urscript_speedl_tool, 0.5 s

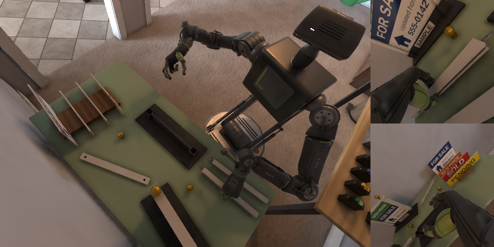R 26 694 582, 22 26 -94, -95 29 -14, 54, tips 15 12 124, 24 81 125, 6 81 125, -10 40 66, -21 39 59. L 297 930 98, 26 94 -21, 65 -1 76, 18, tips 15 -30 124, 24 -63 125, 6 -63 125, -10 -40 61, -21 -40 55. Base. Camera 961, 9 90 43, 100 -10 0

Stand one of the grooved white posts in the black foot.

speedl(in_tool([0.102, 0.013, 0.141, 0.61, -0.39, -0.82]), a=5) # right
rq_move(112) # right
set_thumb([0.000, 0.000, 0.000]) # right
set_index([0.000, 0.000, 0.000]) # right
set_middle([0.000, 0.000, 0.000]) # right
set_ring([0.000, 0.000, 0.000]) # right
set_little([0.000, 0.000, 0.000]) # right
speedl(in_tool([0.091, 0.011, -0.148, -0.09, 0.53, 0.27]), a=5) # left
rq_move(247) # left
set_thumb([0.003, -0.017, -0.010]) # left
set_index([-0.001, 0.007, -0.002]) # left
set_middle([0.001, 0.008, -0.004]) # left
set_ring([0.000, -0.002, -0.005]) # left
set_little([-0.001, -0.002, -0.005]) # left
set_base([0.000, 0.000, 0.000])
